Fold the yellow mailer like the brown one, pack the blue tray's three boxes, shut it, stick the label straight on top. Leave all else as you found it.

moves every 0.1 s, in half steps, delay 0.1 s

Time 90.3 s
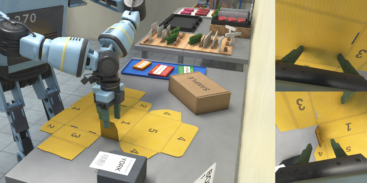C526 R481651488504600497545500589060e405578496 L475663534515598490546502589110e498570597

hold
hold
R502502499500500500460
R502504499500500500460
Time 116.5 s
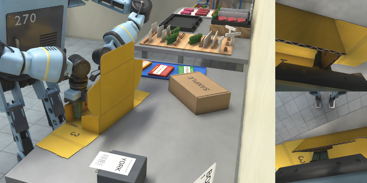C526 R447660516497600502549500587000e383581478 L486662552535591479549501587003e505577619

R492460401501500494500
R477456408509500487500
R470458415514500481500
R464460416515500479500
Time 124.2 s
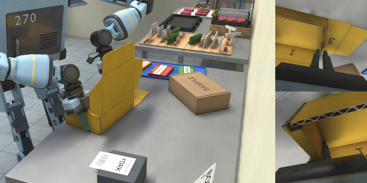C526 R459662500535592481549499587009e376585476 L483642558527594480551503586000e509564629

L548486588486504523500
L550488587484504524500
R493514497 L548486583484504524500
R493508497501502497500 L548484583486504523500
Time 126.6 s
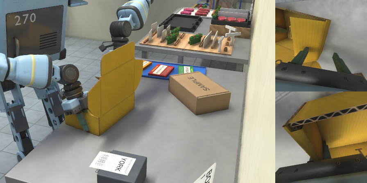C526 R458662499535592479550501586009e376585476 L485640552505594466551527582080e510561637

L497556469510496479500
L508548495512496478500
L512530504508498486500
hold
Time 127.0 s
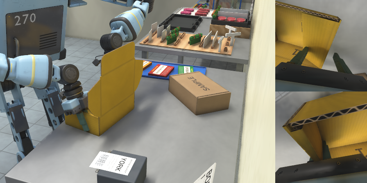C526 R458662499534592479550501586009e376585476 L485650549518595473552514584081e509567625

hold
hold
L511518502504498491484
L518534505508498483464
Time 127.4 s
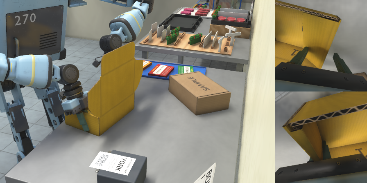C526 R458662499534592479550501586009e376585476 L486651549521594474551512585080e508568625

L521534508510498479500
L524524511508498479471e493506474
L522512512504498483500
L519506514501498490486
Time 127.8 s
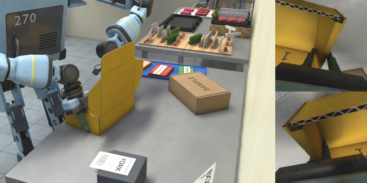C526 R459662500535592480550500587009e376585476 L489656550534592478552501586038e507570620

L516506514500498493500
L520504516504496495480
L516504514
L515506512505498497500
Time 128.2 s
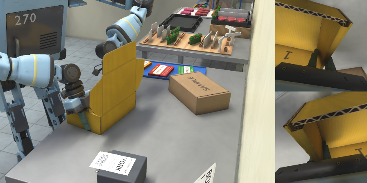C526 R459662501534592480550500586009e377585477 L490655552535591477551502586009e507570621

L504508500
L502508496
L502508496503500498500
hold
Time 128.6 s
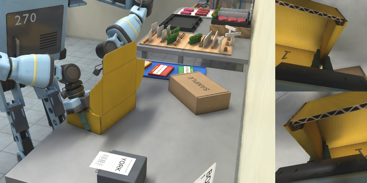C526 R459662501534592480550500586009e377585477 L490655551536591478551501586009e507570620

hold
L500516496
L494522494
L494524494502500499504
hold
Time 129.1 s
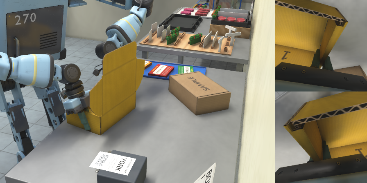C526 R459662501534592480550500586009e377585477 L490656551537590478551500586009e507570620

L495520496
L495520496503500501510
L495530496
L501526494
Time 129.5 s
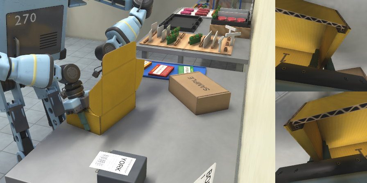C526 R459662501534592480550499586009e376586476 L489659551537591479551500586020e506573619

L502526499505498497500
L502530503510498494500
L502530503510498494500
L503530501508496495500
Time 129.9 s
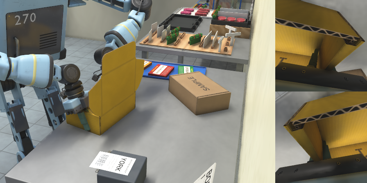C526 R459662501534592480550500586009e376585477 L490661551538591483550495586020e505573616

L502528499506496494500
hold
L504526495500498493500
hold
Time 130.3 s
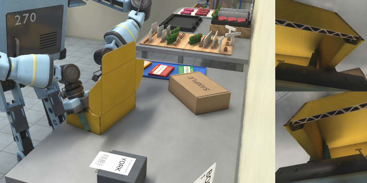C526 R459662501534592480550500586009e376585477 L489662552537592486550493586020e505573615

R496520493499498498517 L504524495499498491506
R498512497 L505514497
R500502500 L506506501
R501498502 L506502501
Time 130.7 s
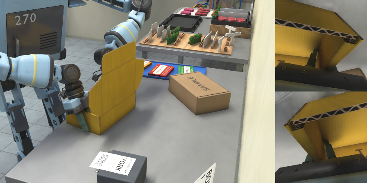C526 R459662501533592480550500587026e377585476 L490662552538591486550492586026e505573616

R501490502 L504494500
R493458504498500497500 L495464503
R485424510 L486426509
R480404513 L481404512
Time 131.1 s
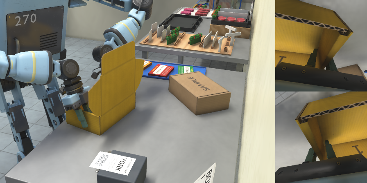C526 R457652502535591479550500587026e375581474 L489653553541590486549492587026e507569617

R473406513501498502500 L481404519500496500540
R447426505504494510500 L488420541499478506540
R416450499505490516500 L500442567495460510540
R394476496506488520500 L518466581494452513540
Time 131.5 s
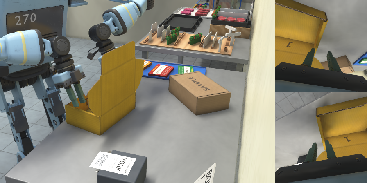C526 R446635503531593482546501589026e367571468 L486635562539591490536495593054e510560625

R384494496506486520500 L536484586494450513540e509486596
R381504495506486520500 L547498586494450513540
R390504494506488517500 L550502587494452513527
R432504498505492511500 L550504587494452513500
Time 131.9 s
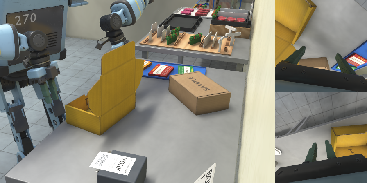C526 R421634502520597488537504593026e349567463 L496632580532595498499502600110e510558648

R475506502 L552502586494452513500
L553504585494452513500
R500504500 L555504586493452511500
L552502586493452511500
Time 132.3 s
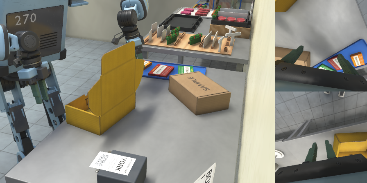C526 R418634502519598489536504593026e347567463 L506632597524597503468505594110e506557666

L551500584494450513500
L551502584494452513500
L553502585494452513500
L552502586494452513500
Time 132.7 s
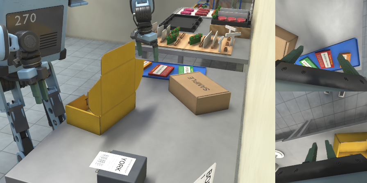C526 R418634502518598489536504593026e347567463 L519632618511599504431505573110e494555687

L552502586493452511500
L553500585493452511500
L549500578496454512500
L530502547497472507500
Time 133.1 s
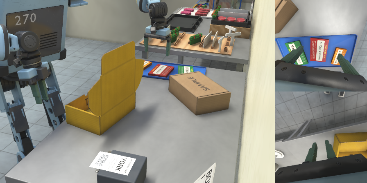C526 R418634502518598489536504593026e347567463 L530632635502600501412501547110e488554695

L510502515
hold
L499500498
hold
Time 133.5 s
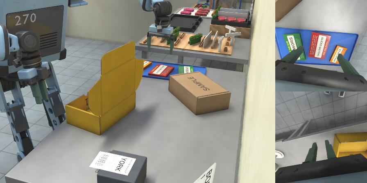C526 R418635502518598489536504593026e347567463 L532632639500600500408500540110e486554696

hold
L498502501
hold
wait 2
L506530510
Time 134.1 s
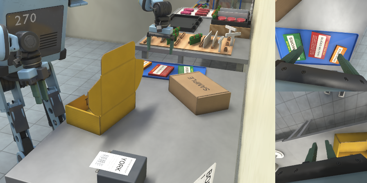C526 R418635502518598489536504593026e347567463 L532632639500600500408500540110e486554696

L513558520501498502500
L516570521
L516568521
L516568521
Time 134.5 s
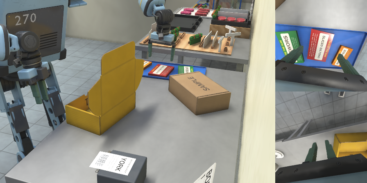C526 R418635502518598489536504593026e347567463 L535646643499600501408499539110e489556693

L513566520
L509556514
L503546505e514506481
L500536500e514504481
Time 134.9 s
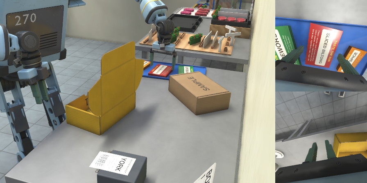C526 R418635502518598489536504593026e347567463 L537657646499600501408499539110e492558690

L502528499
L498518501
L500506500
hold
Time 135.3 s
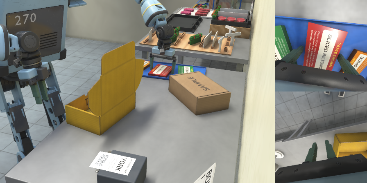C526 R418635502518598489536504593026e347567463 L537663646500600500408500539110e494559687

hold
L500500500500500500489
hold
hold
hold
